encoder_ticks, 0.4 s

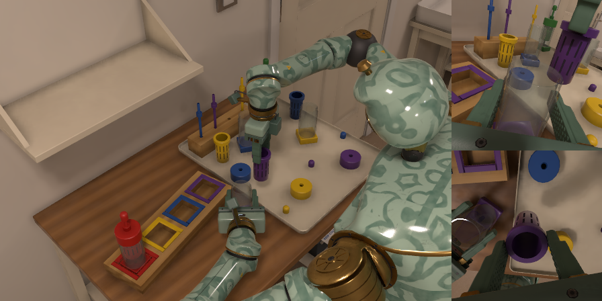R joints 111 28 -93 102 -116 109 27, 478 -89 169, 0 1 -100, 22 -97 -1, 49. L joints 67 44 -95 120 -32 -32 -72, 478 -2 83, 59 -79 -13, -80 -60 1, 54. Torso joints 264. Base. Camera -66 707 1017, 48 -58 -66, -79 -61 -4
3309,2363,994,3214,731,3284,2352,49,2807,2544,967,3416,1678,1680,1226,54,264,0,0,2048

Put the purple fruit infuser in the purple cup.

3378,2225,1023,3094,775,3345,2347,39,2808,2544,966,3416,1680,1680,1225,44,264,0,0,2048
